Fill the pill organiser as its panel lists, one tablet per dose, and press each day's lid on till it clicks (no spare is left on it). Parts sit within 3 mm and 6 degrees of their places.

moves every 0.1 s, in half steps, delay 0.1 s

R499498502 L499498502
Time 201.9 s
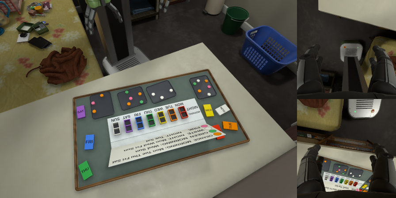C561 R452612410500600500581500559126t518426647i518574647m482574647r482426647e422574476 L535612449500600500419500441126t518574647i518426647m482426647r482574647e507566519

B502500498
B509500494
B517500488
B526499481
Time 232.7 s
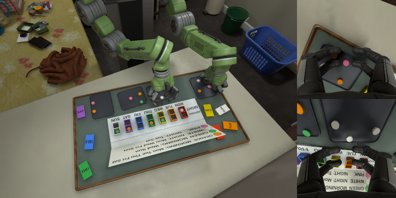C561 R520659336511596474592500539025t518479631i518520631m482520630r482480630e461632400 L583664361521596519566500425024t518520631i518480631m482479631r482520630e543620420

R500522506
hold
hold
hold
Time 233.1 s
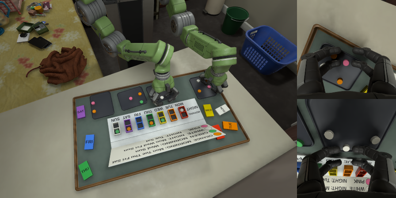C561 R521664337511596475592500539025t518479631i518520631m482520630r482480630e461633401 L583664361521596519566500425024t518520631i518480631m482479631r482520630e543620420

hold
hold
R497502501t500506499i500494499m500495500r500505500 L498498499t500495500i500505500m500505500r500495500
R498504499 L496498499
R500504500t500506500 L496500500i500505500m500505500
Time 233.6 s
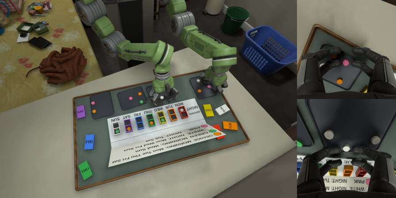C561 R521664337511596475592500539017t518484630i518517630m482517630r482483630e461633401 L583664361521596519566500425018t518517631i518483631m482482631r482517630e543620420

Ri500495500m500495500r500505500 L497504501t500497500i500505500m500505500r500495500
Rm500495500r500505500 Li500505500m500505500r500495500
Rt500499500i500499500m500495500r500505500 Lt500497500i500505500m500505500
R497502501t500497500i500501500m500495500r500505500 Lt500497500i500505500m500500501r500501500
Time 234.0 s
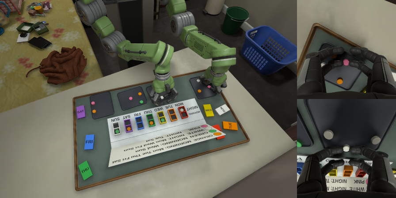C561 R521664337511596475592500539012t518486630i518514630m482512630r482488630e461633401 L582664361521596519566500425010t518514631i518488631m482486631r482513631e543620420

Rm500495500r500505500 Lt500496500i500505500m500499500r500501500
Rm500495500r500505500 Lt500496500i500505500
Rm500495500r500505500 Lt500496500i500505500
Rt500502500i500498500m500498499r500501499 Lt500496499
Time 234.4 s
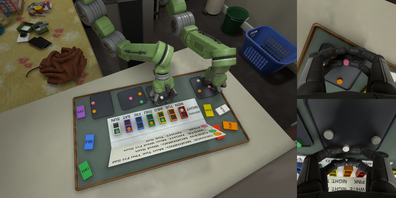C561 R521664337511596475592500539014t518484630i518514630m482507631r482493631e461633401 L583664361521596519566500425000t518509631i518494631m482485630r482514630e543620420

R497498501t500505499i500495498m500496497r500504497 L497498501t500496499
R497488501i500494498m500495496r500505496 L497488501t500498499i500501499
R494476498t500504499r500505497 L493476497500502500500i500504497m500503498r500497498
R474464484498498499500t500502500i500496499m500497499r500503499e502496494 L475462482500510500500t500500498m500504498e495462492
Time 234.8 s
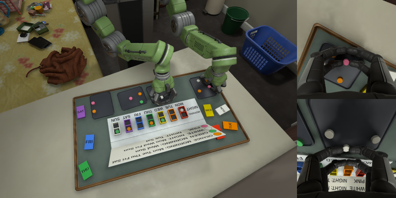C561 R521662337511596475592500539011t518486630i518513630m482506630r482494630e461633400 L582662360521596518566500425000t518507631i518494631m482485631r482514630e542618420

R452458469498494499500i500497499m500498499e497502492 L452458464501520498500t500499499i500505498r500496499e487452484
R429464451498490499500 L430464448501530496500
R410478440496488499500 L414476435503538497500t500498499i500504498
R404486433496488499500 L408486428501540496500r500497499
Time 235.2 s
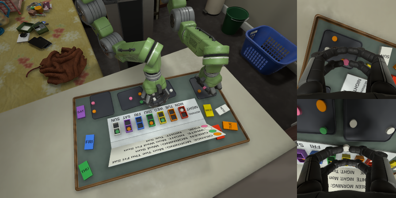C561 R506655327514596474589500545011t518486631i518513630m482506630r482494630e456633397 L568655350526595515548501413000t518508631i518496631m482486630r482513630e539611414

R404490433496488499500 L408492428501540498500m500503499
R405496434496488499500 L409496431501540498500
R407500436496488499500 L411498431499540497500
R413502441496488499500 L417502436499538497500
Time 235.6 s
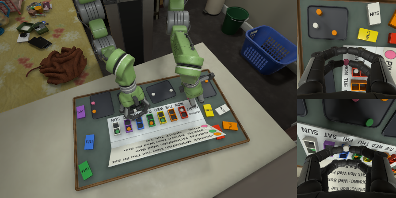C561 R486654312518595473584499554011t518486631i518513630m482506630r482494630e449632392 L549654334532594508520501402000t518508630i518496631m482486630r482513630e532609405

R424504447496490499500 L425506443498532499500t500499499i500503498
R439508457497494501500 L441510454498526499500
R454512469497496501500 L455514466498520499500
R473514486498496499500 L475516482498512499500
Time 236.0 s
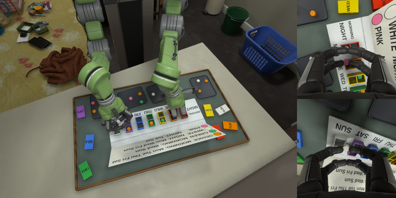C561 R471656302520594473581499559011t518486631i518513630m482506630r482494630e445632387 L535656323535594501500501400000t518509630i518496631m482486630r482513630e526609398

R490512494 L490514494497506501500
L498506499i500502498
R501502503
L503500503500500500500
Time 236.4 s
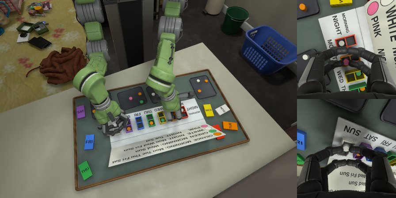C561 R470658301521594473580499559011t518486631i518513630m482506630r482494630e444632387 L533658322534594499497500400000t518509630i518496630m482486630r482513630e525610398

hold
hold
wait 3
R503496503
L504498501
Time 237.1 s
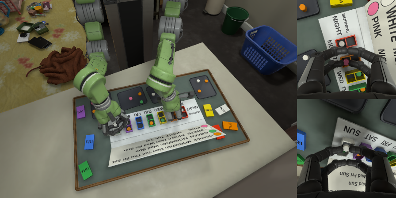C561 R470658301521594473580499559011t518486631i518513630m482506630r482494630e444632387 L533658322535594499497500400000t518509630i518496630m482486630r482513630e525610398

hold
hold
hold
hold
Lt500499499
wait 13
Le500494500
Re500498500 Le500484500
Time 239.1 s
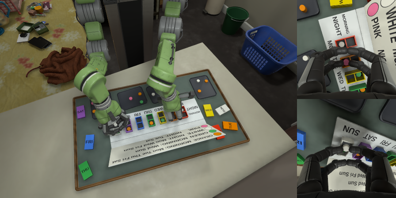C561 R470658302521594473580499559011t518486631i518513630m482506630r482494630e444632388 L534658322535594499497500400000t518509630i518496630m482486630r482513630e525610398

Ri500498499m500498499r500502499 L499500502i500502499
R499502502t500501500i500499500m500499500r500501500e501502498 L497500503t500502500i500497500m500501500r500500499e500490500
R501504503t500499500i500501500m500501500r500499500e501506496 L497502503t500508501i500489501m500497500r500504500
Rt500498500i500501500e501504496 Lt500512501i500484500m500494500r500507500
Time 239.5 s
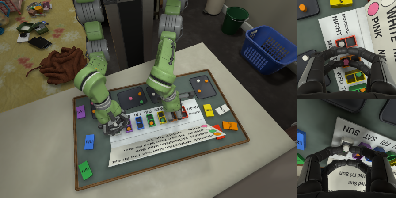C561 R470658302521594473580499559011t518486631i518513631m482507630r482493630e444633388 L533658322535594499497500400000t518510630i518494630m482486630r482514630e525607398

R501500503t500497500i500502500m500502500r500498500 Lm500493500r500507500
Rt500497500i500503500m500503500r500497500 L499498502i500491500
R501496503t500494501i500506500m500508500r500492500 L501496503
R502488505500498500500t500491500i500508500m500512500r500488500 L506488507i500499501
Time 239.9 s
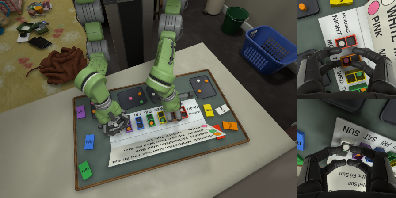C561 R471658302521594473580499559016t518483630i518516631m482509630r482491630e444633387 L533658322535594499497500400025t518521631i518480630m482480630r482520630e525608398

R506482513499494502500t500495500i500505500 L513480516m500501500
R518480532499484502500t500500499i500501500 L534480534499502502500t500499500m500501500
R529482552502474501500t500503500 L558482555499504502500
R539484571504464501500 L577488572501506503500r500499500
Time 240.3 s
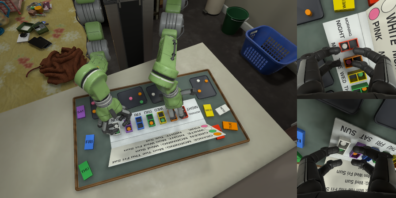C561 R473655306522594475575500566027t518478630i518521631m482520630r482480630e445632390 L538655327534594499496500400026t518521631i518479631m482480630r482521630e529608405

R548490583503458503500 L587492580501506503500
R552496587503454503500 L590498584501504503500
R552500588503454503500 L592500584501504503500e524526571
R549504585503454503500 L590504584503506503500
